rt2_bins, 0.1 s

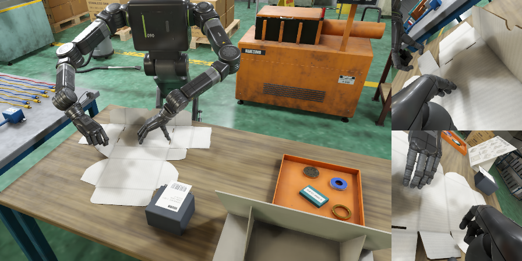R 617 -160 51, 6 9 -99, 45 89 10, 33, tips 14 14 108, 16 79 109, 6 44 74, -10 40 66, -22 39 59. L 513 44 15, 2 -3 -100, -14 99 -4, 96, tips 15 12 123, 21 -106 124, 4 -106 125, -13 -107 122, -28 -104 102. Base. Camera 1489 363 778, -80 -11 -59, -11 99 -4

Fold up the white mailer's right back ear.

0 128 136 133 128 128 128 180 128 128 127 128 128 128 128 128 128 128 128 128 128 128 128 128 128 128 128 128 128 22 128 128 128 128 128 128 128 128 128 128 128 128 128 128 128 128 128 128
